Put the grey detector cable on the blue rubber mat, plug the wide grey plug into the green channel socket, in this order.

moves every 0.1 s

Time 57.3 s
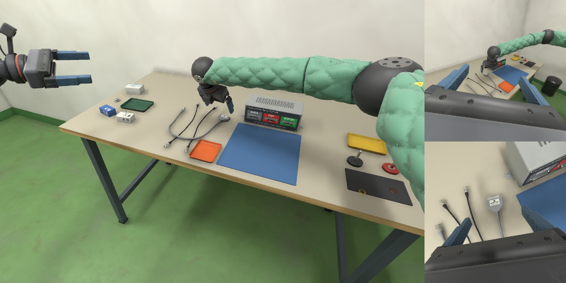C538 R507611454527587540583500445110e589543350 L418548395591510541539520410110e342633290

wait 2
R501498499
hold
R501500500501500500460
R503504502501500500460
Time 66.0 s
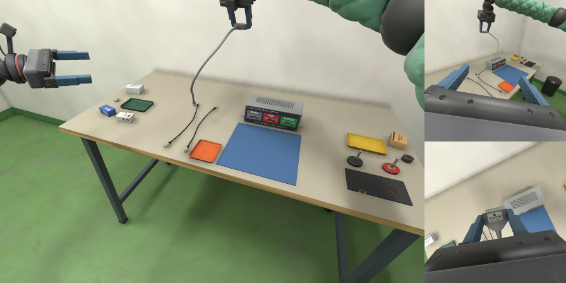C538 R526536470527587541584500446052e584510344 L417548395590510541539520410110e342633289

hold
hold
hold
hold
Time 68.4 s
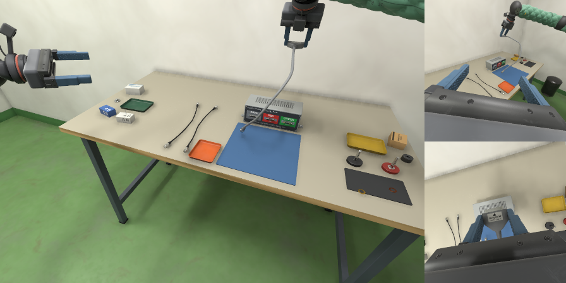C537 R572548445517587546593501464052e639516322 L417548396591510541539521410110e342633290

R524542478e525521487
R517546480e520521490
R513548481
R512550482
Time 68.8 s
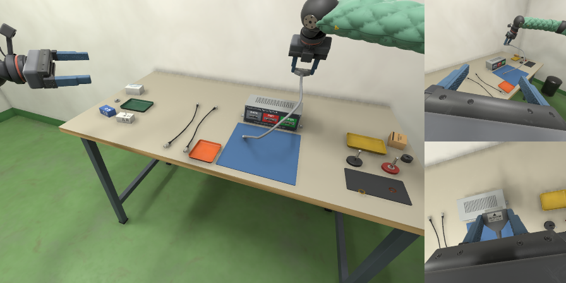C537 R579568437518587546593500464052e651525315 L417548396591510541539520410110e342633290

R509549485
R507552487
R503552489e505526501
R501552491e502525503
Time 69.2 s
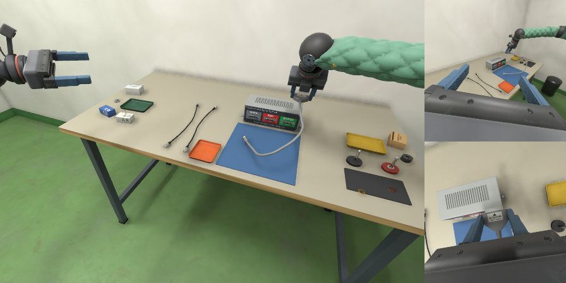C537 R581591432517587546593500464052e656535313 L417548396590510541539520410110e342633290

R499553492e500524504 L501498498
R499553493
R499552494
R499550496
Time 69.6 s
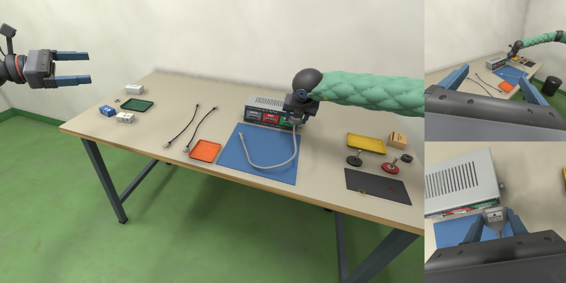C537 R581611430518587546593500464052e657545313 L417548396590510541539520410110e342633290

R500540497
R500530498e494517507
R500520498e495510505
R500514499501500500522
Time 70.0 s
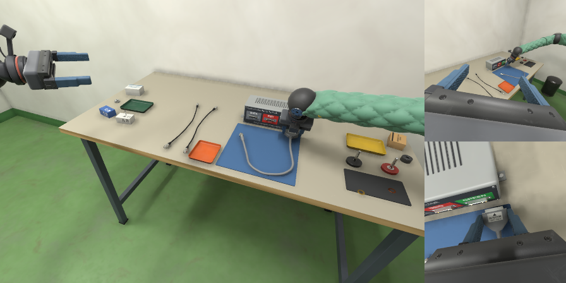C537 R580626430517587546593500464052e656552314 L417548396590510541539521410110e342633289

R501508499
R501500499500500500500
hold
hold
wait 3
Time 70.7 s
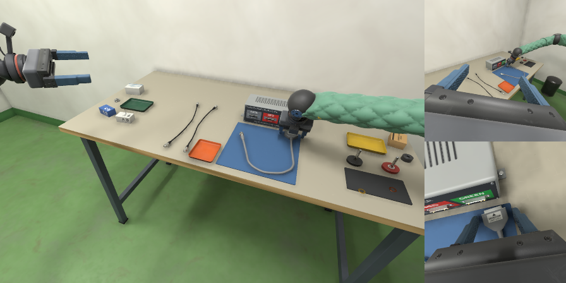C537 R580627430518587546593500464074e656553315 L417547396590510541539520410110e342633290

R499499500
hold
hold
hold
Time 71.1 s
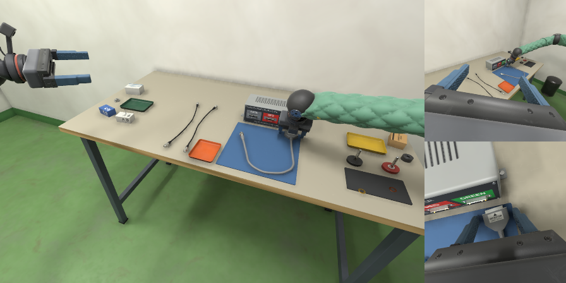C537 R580628430518587546593500464074e656553315 L417547396590510541539520410110e342633290

R500499499500494500500
R500500499500490500460
R500500499500492500460
R500499499500497500460
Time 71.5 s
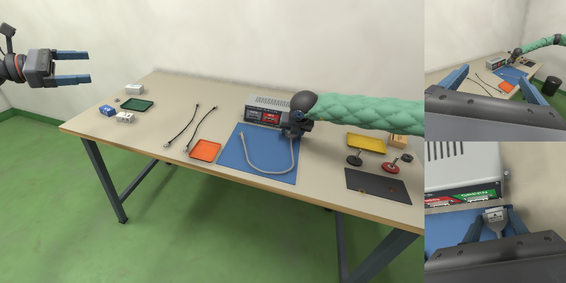C537 R580628430513587547596500473052e657553314 L417547396590510541539521410110e342633290

R500499499500499500460
R500499499500500500490
R500499499500500500490
R500499499500500500490
hold
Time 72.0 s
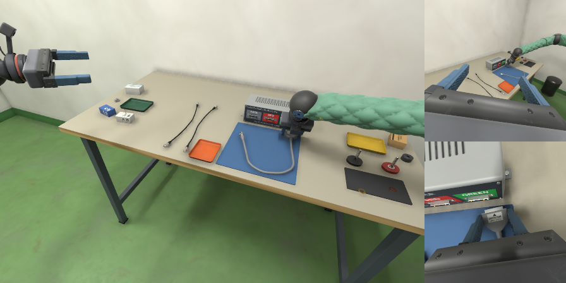C537 R580628430513587547596499473052e657553314 L417547396591510541539520410110e342633290

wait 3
R499494500
R497489501
R494483503500503500500
R492481504500507500500
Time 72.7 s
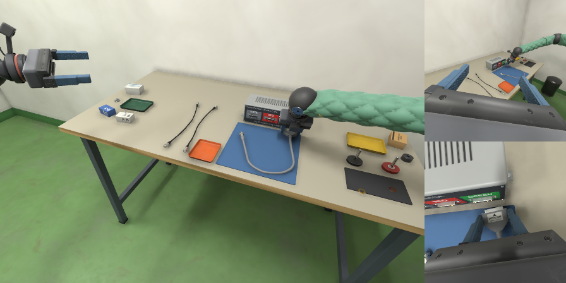C537 R578625431514587547596500472052e656552315 L417547396590510541539520410110e342633290

R491484505500508500500
R493489505501507500500e485496514
R496494502501505500500 L501498499
hold
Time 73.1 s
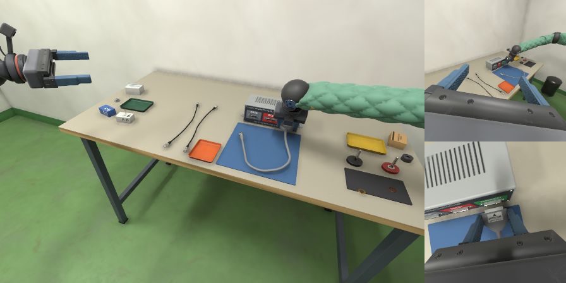C537 R575620433519587546593500463052e652549318 L417548396591510541539520410110e342633290

hold
R501498499
R501498500
R501498502
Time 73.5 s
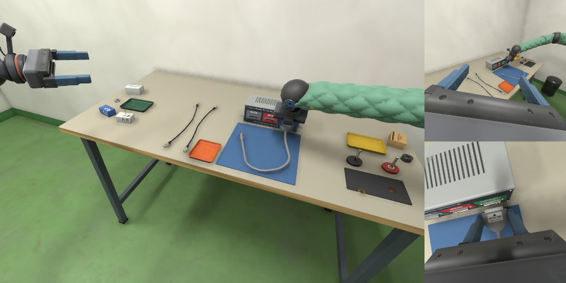C537 R575620433519587546593500463052e652549319 L417548396590510541539520410110e342633290

R502498504
R502498504
R503498503
R503498503
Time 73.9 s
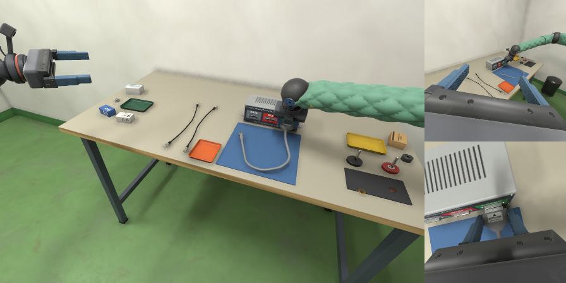C537 R576620435519587545593500462052e651549319 L417548396591510541539520410110e342633290

R502498504
R503498506
R504498508
R505499509
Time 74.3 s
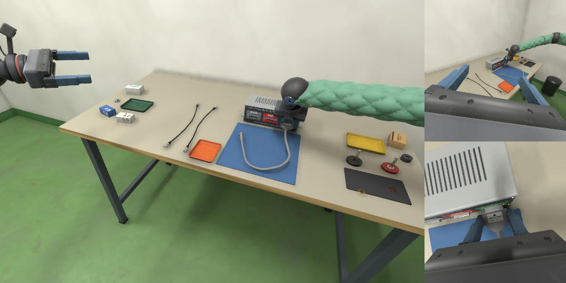C537 R576620436519588544593499462052e651550320 L417547396591510541539521410110e342633291

R505499510
R505499510
hold
R504499508502500500500
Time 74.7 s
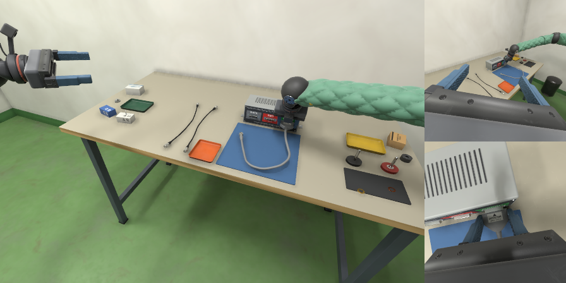C537 R576620438518588544593499463052e650550321 L417548397590510541539521410110e342633291

hold
hold
R503499505
R502499503
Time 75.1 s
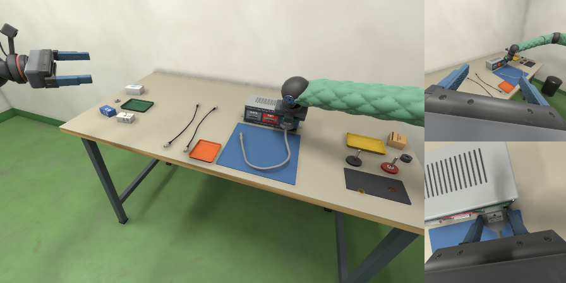C537 R576620437518588544593499463052e650550321 L417548397590510541539520410110e342633291

R501499500
R500499498
R500499497
hold
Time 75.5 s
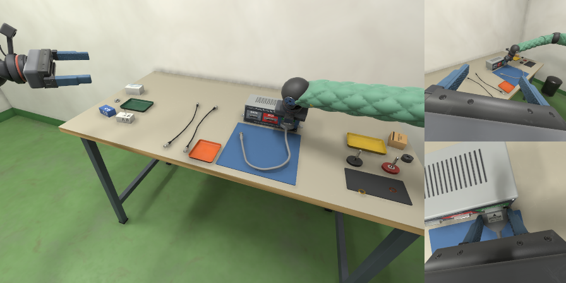C537 R576620436519587545593500463052e651550319 L417548396590510541539520410110e342633290

hold
R499498497
R499498498
R500498499
R500499500500500500524
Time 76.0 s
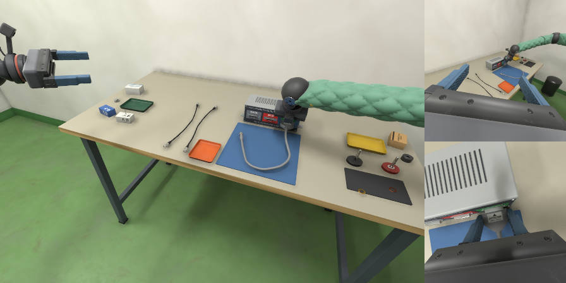C537 R576620436519587545593500463052e651550319 L417548396591510541539520410110e342633290

hold
hold
R501499499
R501498498
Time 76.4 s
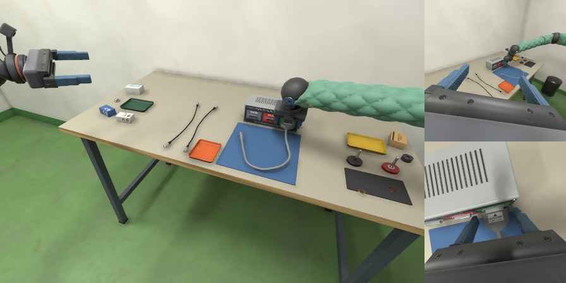C537 R576621437519587545593499463076e651550320 L417548396591510541539520410110e342633290

R500492495 L501498498
R497486490
R495479484e501489498
R493473480 Le501499502
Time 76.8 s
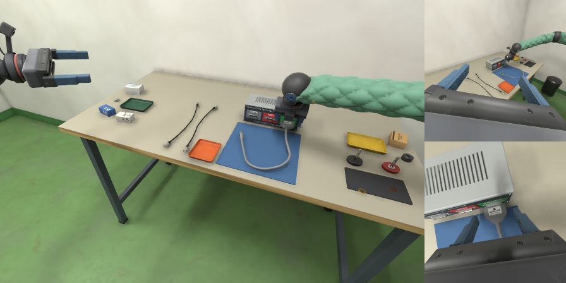C537 R574614432519587546593500463076e652546318 L417547396591510541539520410110e342632290

R492467477
R491462474499499501500
R490463471
R489461471
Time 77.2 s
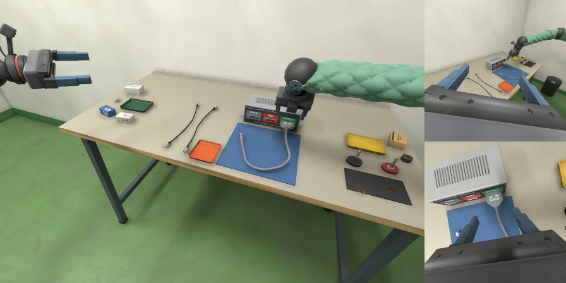C537 R571601423518587545593500464076e656539314 L417548396591510541539520410110e342633290

R490463472499500501500
R491466474
R494474481499499500500
R496482487499499500500
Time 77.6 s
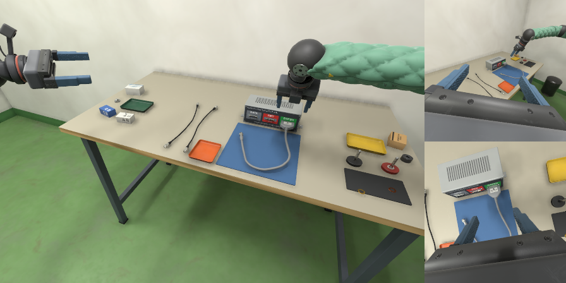C537 R567587412517588545593500464076e658533311 L417548396591510541539520410110e342633290

R498491493
hold
R501498499
hold
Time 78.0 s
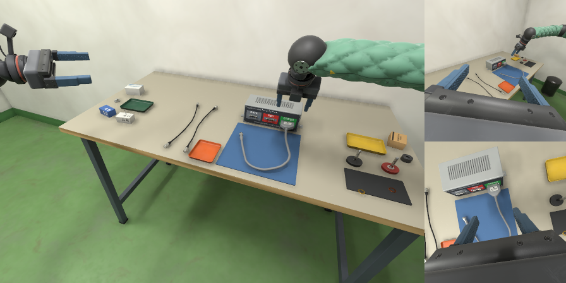C537 R566586411517588544593500464076e658533310 L417548396591510541539520410110e342633290

hold
hold
hold
hold
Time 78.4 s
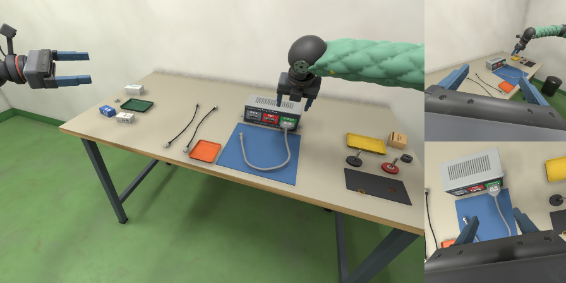C537 R566586411517588544593500464076e658532310 L417548396590510541539520410110e342633290

done
